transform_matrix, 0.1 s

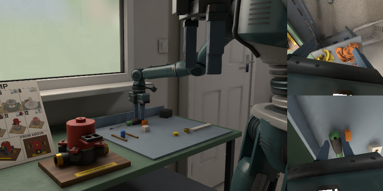R 351 -641 48, 1 -1 -100, -55 83 -1, 36. L 345 282 365, 0 0 -100, 0 100 0, 110. Base. Camera 492 732 393, -12 -98 -17, -99 12 0
right matrix: -0.832 -0.555 0.007 0.351 -0.555 0.832 -0.005 -0.641 -0.003 -0.008 -1.000 0.048; gripper: 0.036
left matrix: -1.000 0.000 0.000 0.345 0.000 1.000 0.000 0.282 0.000 0.000 -1.000 0.365; gripper: 0.110
base: 0.000 0.000 0.000

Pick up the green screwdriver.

right matrix: -0.832 -0.555 0.007 0.351 -0.555 0.832 -0.005 -0.641 -0.003 -0.008 -1.000 0.042
